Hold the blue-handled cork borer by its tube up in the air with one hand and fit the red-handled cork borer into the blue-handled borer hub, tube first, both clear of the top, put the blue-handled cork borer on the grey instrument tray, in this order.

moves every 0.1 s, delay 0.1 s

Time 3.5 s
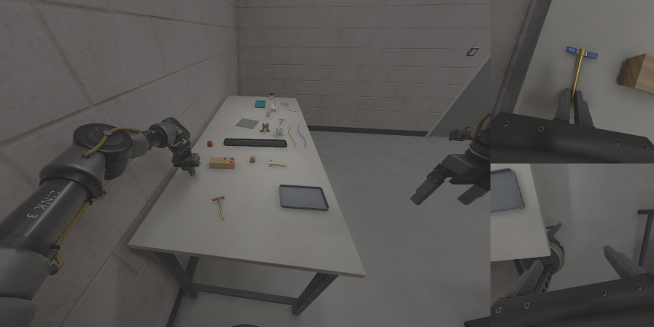C538 R620583315500600500600500501110e637499256 L432636404499595530600500502009e418551326

L501460497
L501453497
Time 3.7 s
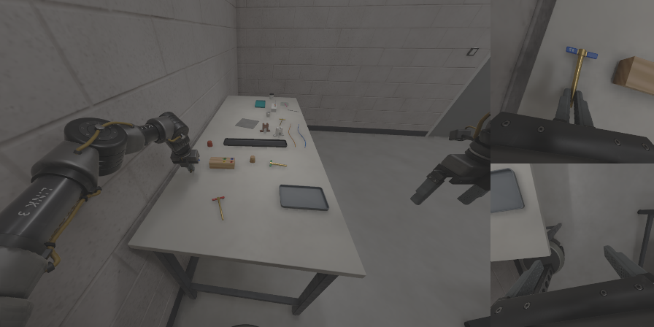C538 R620583315500600500600500501110e637499256 L432628404499595530600500502009e417546325

L502452497
L502453498
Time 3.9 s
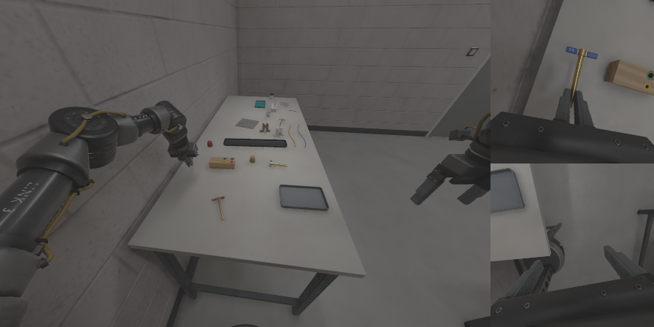C538 R620583315500600500600500501110e637499257 L432621404499595530600500502009e416543325

L502457498
L501467498
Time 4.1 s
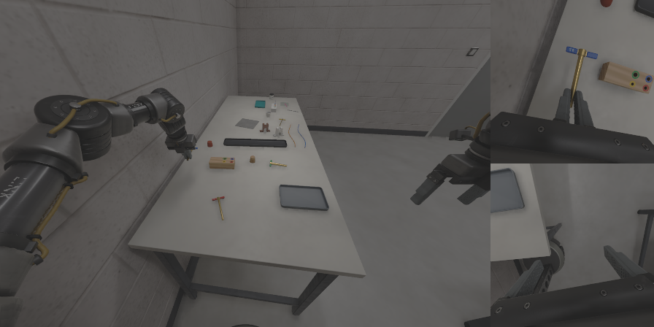C538 R620583315500600500600500501110e637499256 L433611403499595530600500502009e416537324

L501477498
L500489499
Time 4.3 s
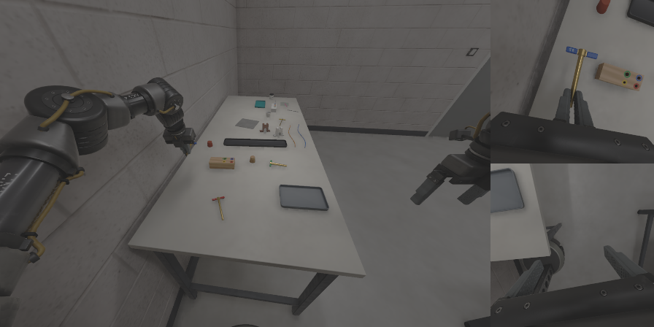C538 R620583315500600500600500501110e637499257 L433604403499595530600500502009e417532323

hold
hold
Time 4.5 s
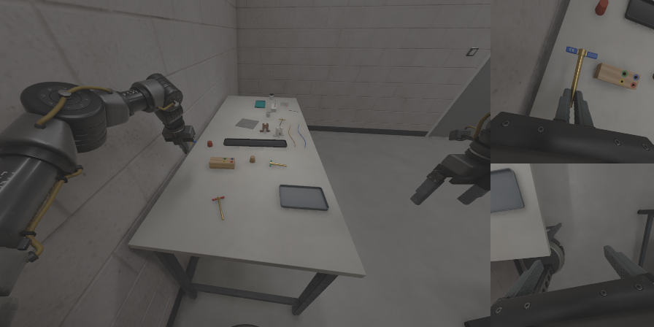C538 R620583315500600500600500501110e637499256 L433603403499596530600500502009e417532323

hold
hold
L502500500 B500500501
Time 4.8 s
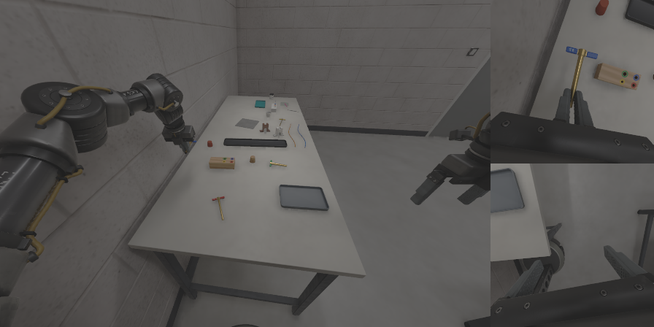C538 R620583315500600500600500501110e637499256 L433603403499596530600500502009e417532323

R499500501 L503500500 B501500503
R497500503500499500500 L505500499500501500500 B503500507
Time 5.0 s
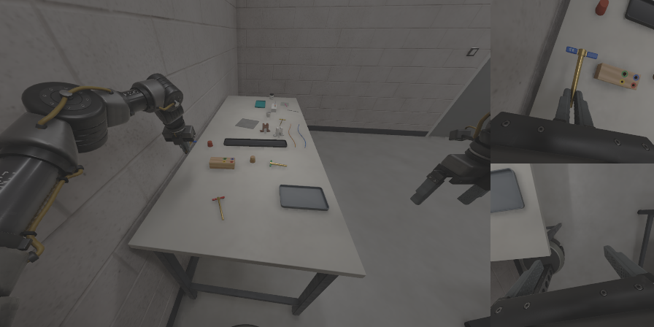C538 R620583315500600500600500501110e637499257 L434603403499595530600500502009e418532323

R495500506 L506500498 B504500512
R493499508500498500500 L507501498500501500500e501495499 B505500515
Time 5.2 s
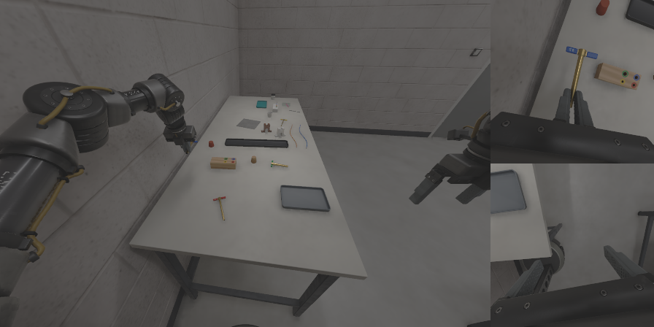C538 R619583316500600500600500502110e636499256 L434603403499595530600500502009e418532323

R493499508500498500500 L511500498500502500500 B506500518
R494500506 L516499498500503500500 B507500520
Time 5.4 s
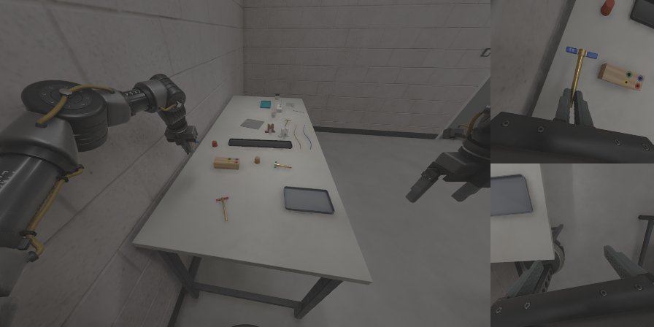C538 R618583318500600500600500503110e636498257 L436604402499596530600500501009e419531323

R496500505500499500500 L521500498500503500500 B507500521
R497500504 L524501499500504500500 B508500522
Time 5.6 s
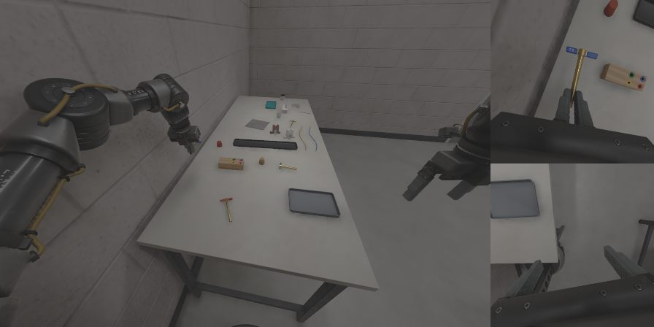C538 R617583319500600500600500503110e635498259 L440603402500595530600500499009e420530323

R498500503500499500500 L525500500500504500500 B508500523
R498500502 L525499500500504500500 B508500523
